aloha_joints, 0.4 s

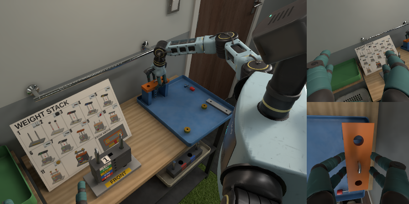R joints 80 71 -97 74 -93 66 -146, 502 -518 114, 12 -7 -99, 86 -50 13, 46, tips 19 -30 130, 19 32 131, -19 32 131, -19 -31 131. L joints 4 20 45 129 -89 83 -142, 445 320 416, 77 -63 -7, -62 -72 -32, 112, tips 19 66 131, 19 -66 131, -19 -66 131, -19 66 131. Torso joints 680. Base. Camera 190 451 871, 24 -71 -66, -94 -34 3
[0.074, 0.348, 0.789, 2.251, -1.552, 1.443, -2.476, 1.00, 0.019, 0.066, 0.131, 0.019, -0.066, 0.131, -0.019, -0.066, 0.131, -0.019, 0.066, 0.131, 1.390, 1.242, -1.698, 1.284, -1.621, 1.152, -2.546, 0.41, 0.019, -0.030, 0.130, 0.019, 0.032, 0.131, -0.019, 0.032, 0.131, -0.019, -0.031, 0.131, 0.680, 0.000, 0.000, 0.000]

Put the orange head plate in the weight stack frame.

[0.072, 0.346, 0.794, 2.251, -1.548, 1.445, -2.479, 1.00, 0.019, 0.066, 0.131, 0.019, -0.066, 0.131, -0.019, -0.066, 0.131, -0.019, 0.066, 0.131, 1.434, 1.272, -1.672, 1.328, -1.635, 1.215, -2.534, 0.28, 0.019, -0.004, 0.122, 0.019, -0.008, 0.114, -0.019, -0.009, 0.114, -0.019, 0.009, 0.114, 0.681, 0.000, 0.000, 0.000]
